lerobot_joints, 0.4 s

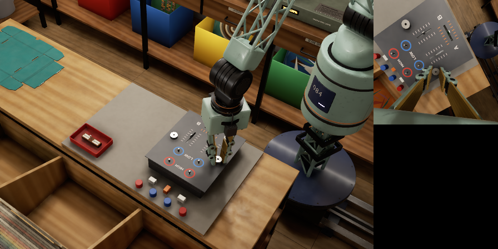R joints -11 38 111 0 31 -65, 736 137 100, 0 0 -100, -97 24 0, 24. Torso joints 166. Base. Camera 1253 761 1154, -35 -56 -75, -87 49 4
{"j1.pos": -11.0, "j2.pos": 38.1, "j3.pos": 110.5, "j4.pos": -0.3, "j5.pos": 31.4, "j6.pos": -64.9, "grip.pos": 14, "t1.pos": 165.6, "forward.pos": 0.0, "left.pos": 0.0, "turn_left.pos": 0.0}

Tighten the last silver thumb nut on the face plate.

{"j1.pos": -11.0, "j2.pos": 38.1, "j3.pos": 110.7, "j4.pos": 0.3, "j5.pos": 31.0, "j6.pos": -27.4, "grip.pos": 0, "t1.pos": 165.6, "forward.pos": 0.0, "left.pos": 0.1, "turn_left.pos": 0.0}
